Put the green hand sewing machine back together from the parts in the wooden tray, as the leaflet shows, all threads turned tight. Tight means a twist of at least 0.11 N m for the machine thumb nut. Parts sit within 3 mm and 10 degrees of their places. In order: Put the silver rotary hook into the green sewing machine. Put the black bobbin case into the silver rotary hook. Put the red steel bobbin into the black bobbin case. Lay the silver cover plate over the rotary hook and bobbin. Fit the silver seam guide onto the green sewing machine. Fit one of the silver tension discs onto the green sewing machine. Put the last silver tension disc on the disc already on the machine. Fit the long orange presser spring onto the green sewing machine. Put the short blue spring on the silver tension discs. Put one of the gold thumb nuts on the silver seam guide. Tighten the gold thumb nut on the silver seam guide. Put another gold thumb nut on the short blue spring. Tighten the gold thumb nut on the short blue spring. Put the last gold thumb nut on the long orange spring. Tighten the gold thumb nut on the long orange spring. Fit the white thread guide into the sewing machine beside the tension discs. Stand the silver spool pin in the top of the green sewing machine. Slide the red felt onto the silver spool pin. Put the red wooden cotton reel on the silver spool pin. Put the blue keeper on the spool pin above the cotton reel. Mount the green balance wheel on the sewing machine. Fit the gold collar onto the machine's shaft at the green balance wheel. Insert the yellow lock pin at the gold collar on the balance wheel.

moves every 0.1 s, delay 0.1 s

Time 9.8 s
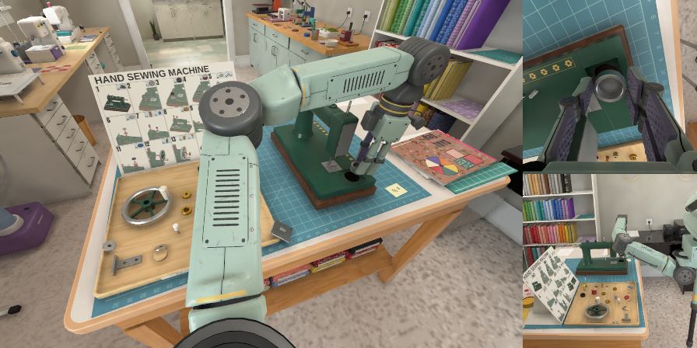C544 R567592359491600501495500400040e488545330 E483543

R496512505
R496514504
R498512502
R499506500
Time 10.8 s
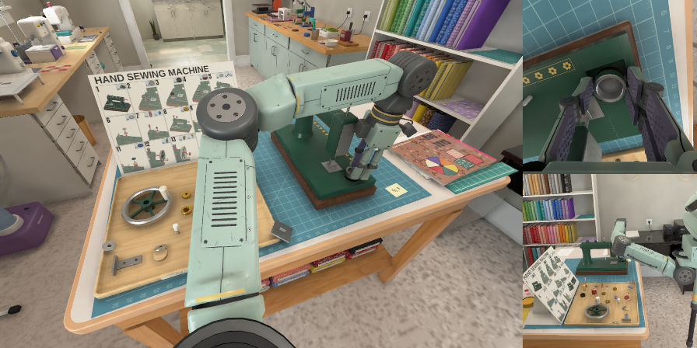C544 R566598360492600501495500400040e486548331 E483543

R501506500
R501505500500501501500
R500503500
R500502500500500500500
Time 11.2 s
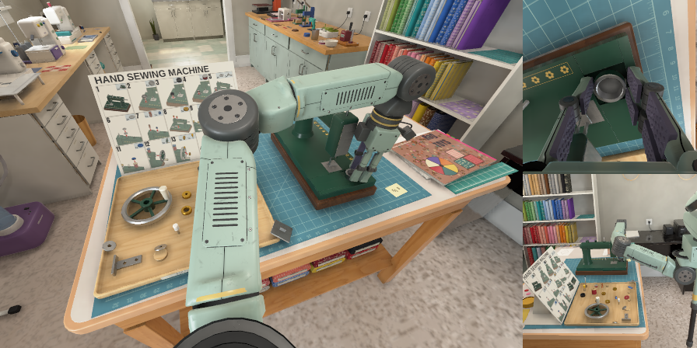C544 R566601360491600501495500400040e486549331 E483543

hold
hold
R500500500500500500507
hold
hold
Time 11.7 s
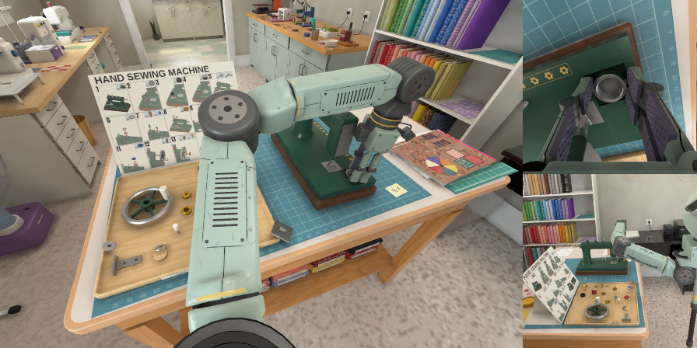C544 R566601360491600501495500400043e486549331 E483543

hold
hold
hold
R501486500
R500474497501500500500
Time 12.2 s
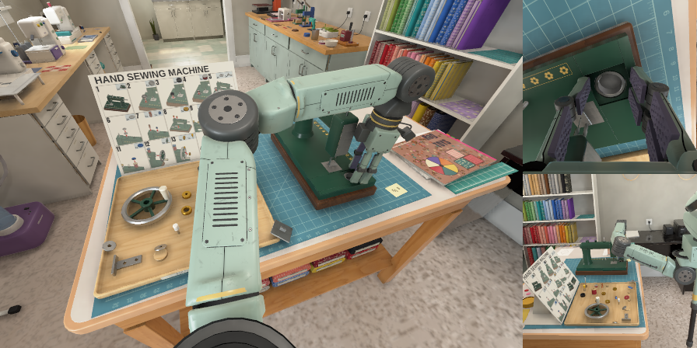C544 R566600360491600501495500400047e486548331 E483543

R493476482506500502500
R482486469511500504500
R467496469511500504500
R456503477508500503500e455495488
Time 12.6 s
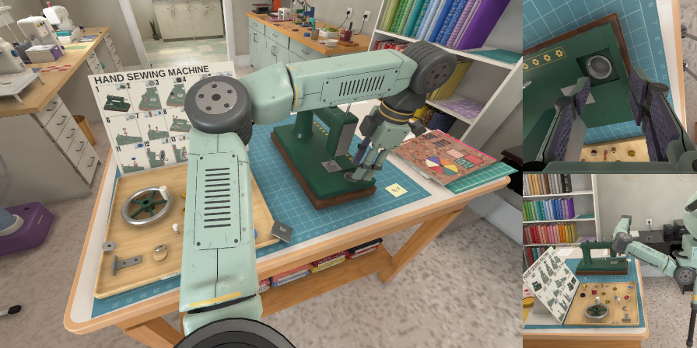C544 R560592351488599512494512401047e477540326 E483543

R449505493e451507489
R448504508499500500500e453511488
R447502517496500499500
R450500521494500499500
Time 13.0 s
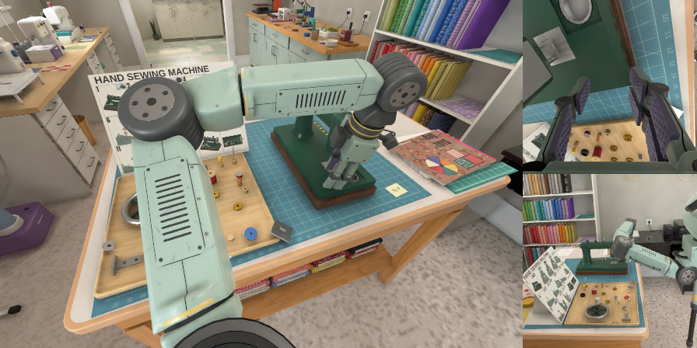C544 R538593350487598517494516401047e456543320 E483543

R451500524494500499500
R449499525494500499500
R450498524495500499500
R450498524495500499500
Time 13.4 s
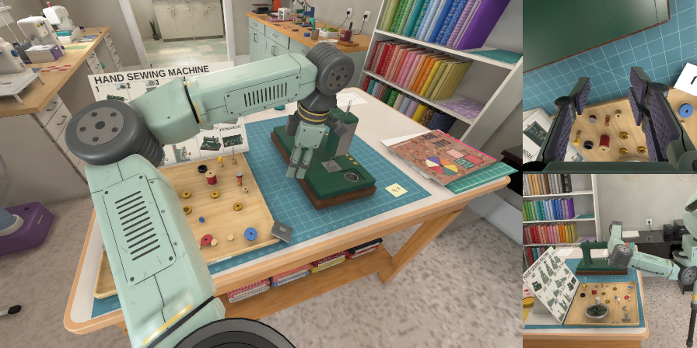C544 R516593361489599507494507400047e442549315 E483543

R450497522496500499500
R450497520497500500500
R448498518
R447500517499500500500e484500485
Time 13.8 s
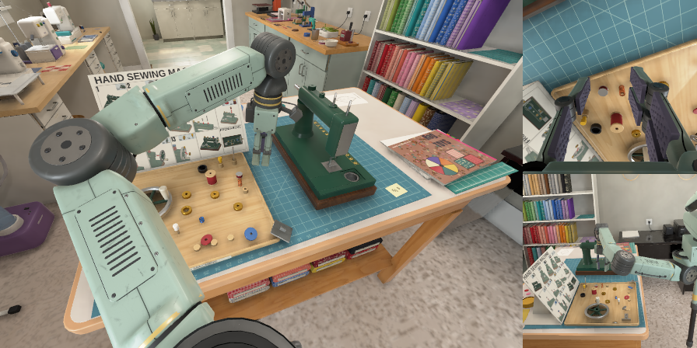C544 R494591371491600502494501400047e434552309 E483543

R448503515e485500485
R448507514
R450513512500501501500
R452518511
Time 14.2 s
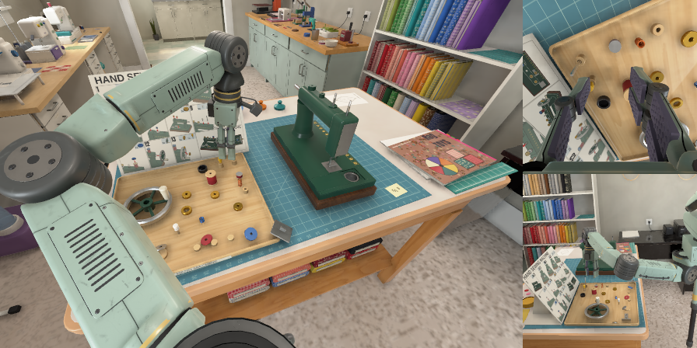C544 R471594378492600501494500400047e427554303 E483543

R460520508500500500500
R470518505
R484511503
hold
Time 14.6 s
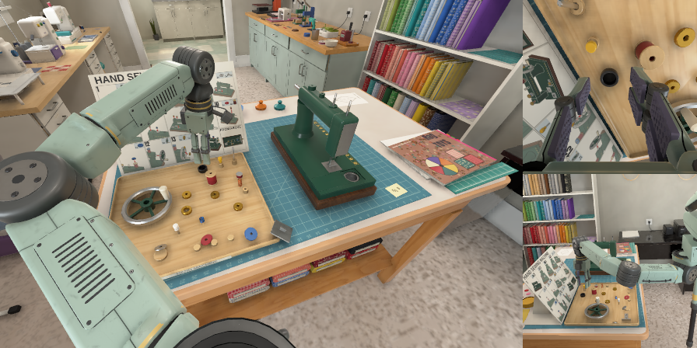C544 R455602381492600500493499400047e423558300 E483543

hold
hold
R500512499500501500496
R500524498
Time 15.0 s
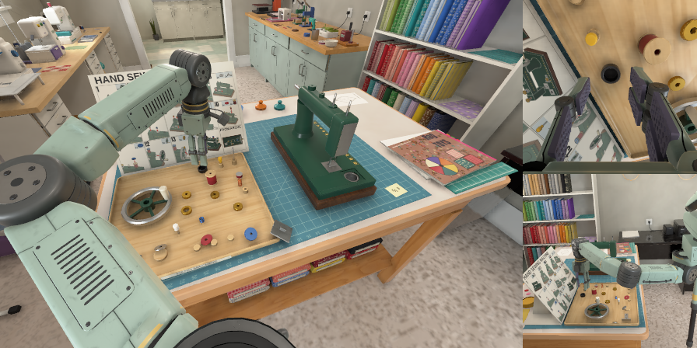C544 R455602381491600501493500400047e423559300 E483543

R500525499
R500517500
R501508500
hold
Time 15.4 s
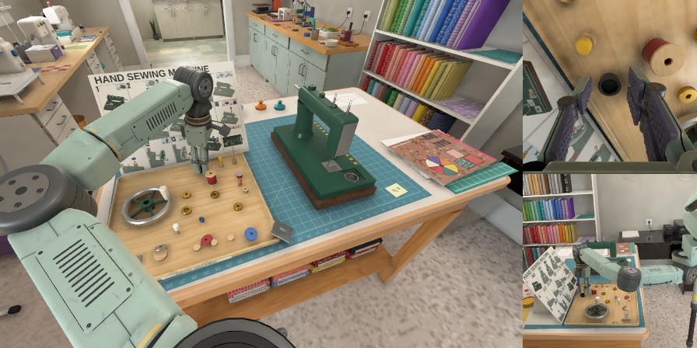C544 R454611381491600500492500400044e422563300 E483543

hold
hold
R500500500500500500485
hold
hold
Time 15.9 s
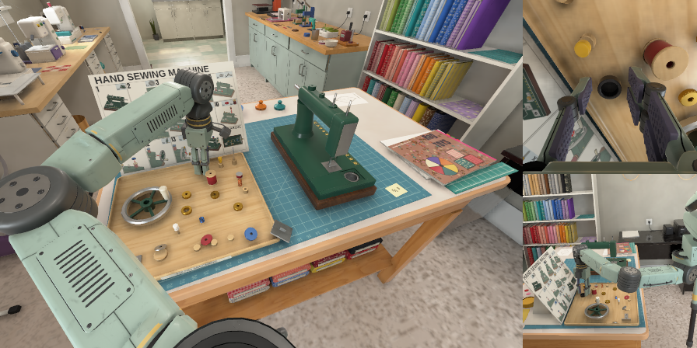C544 R455612381491600500492500400039e422563300 E483543

hold
hold
hold
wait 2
R502485500
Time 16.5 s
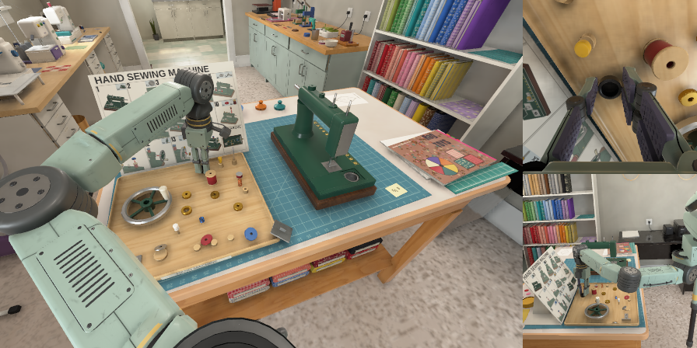C544 R455612381491600500492500400030e422563300 E483543

R507470501501500500500
R522465503
R536466503501500501500
R544472500
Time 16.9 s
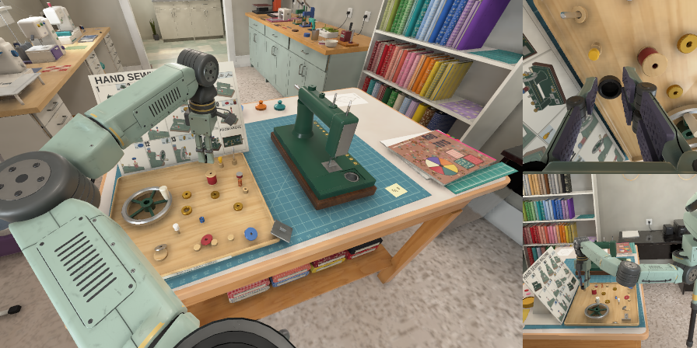C544 R464598382491600502492501400030e427555303 E483543

R548476495501500500500
R549482490
R550485485500499500500
R549487482
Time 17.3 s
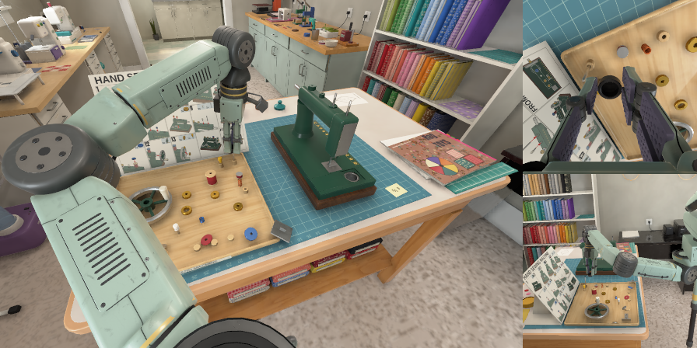C544 R485589377490600503493502400030e434549308 E483543

R548488480500500500500
R547488478501500500500
R546487478
R547484477501500500500
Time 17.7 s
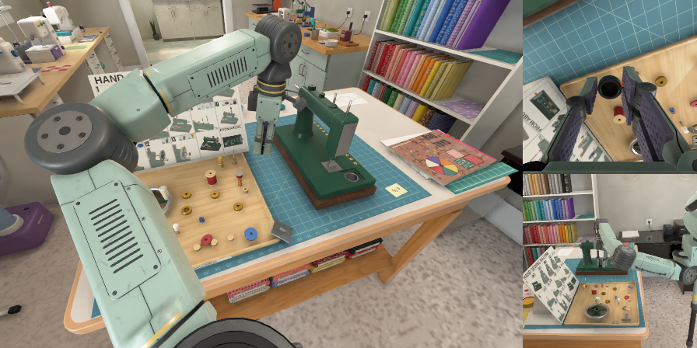C544 R506583367490599504493503400030e442543312 E483543

R545483477502500500500
R544482476503499501500
R544481477503499501500
R547481479503500501500
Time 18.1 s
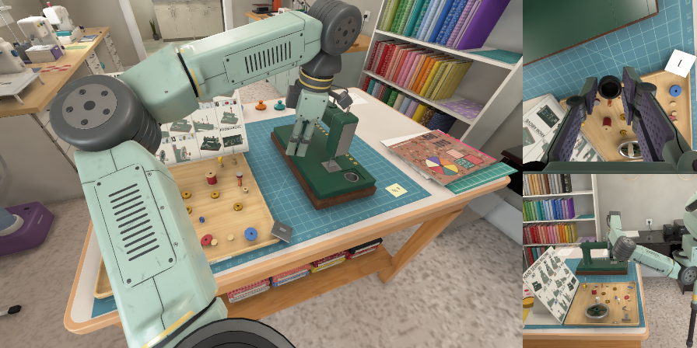C544 R526575357488599508494508400030e453536315 E483543

R547484481502500501500
R549489485501500500500e540498517
R550497492e543510522
R548513503498500499500e542515521
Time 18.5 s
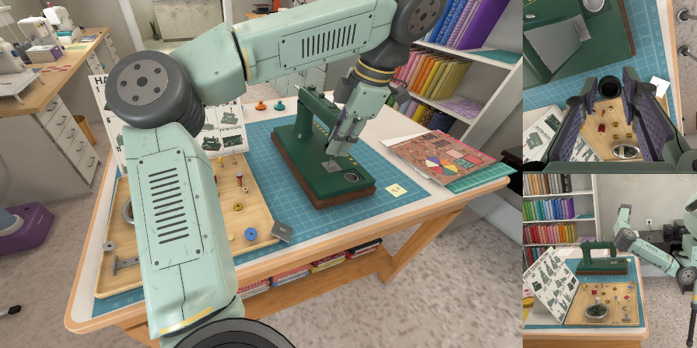C544 R547571350487599510494510401030e471534321 E483543

R543526513496500498500
R534534519495500497500
R526538521495500497500
R517538517496500497500
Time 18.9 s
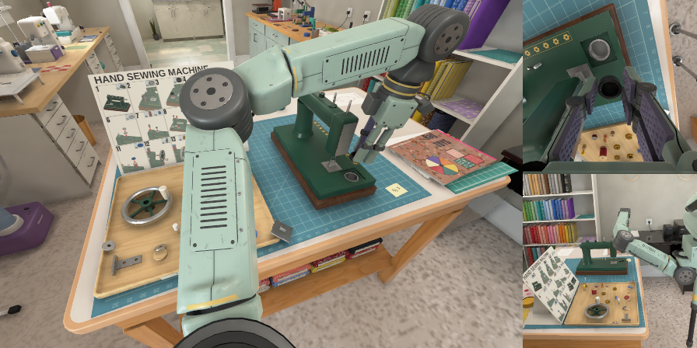C544 R564584357489599503495502400030e486542328 E483543

R509531511497500498500
R503517506
hold
hold
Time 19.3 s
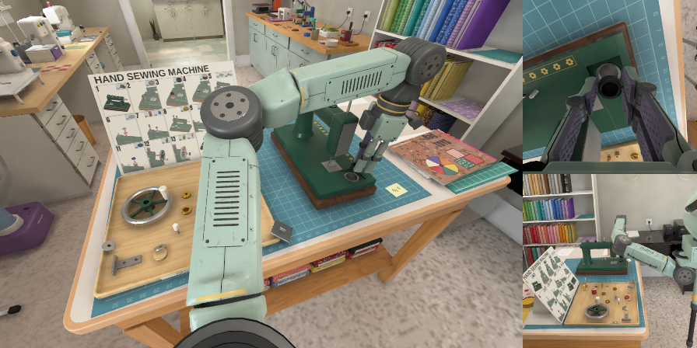C544 R566593360491600500495499400030e488547330 E483543

hold
R500510501
R500519502
R499519501
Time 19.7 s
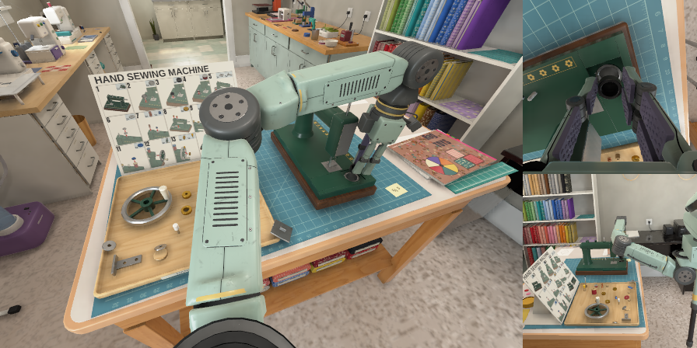C544 R566597360491600500495500400030e487549331 E483543

R499513500
R500507500
hold
hold
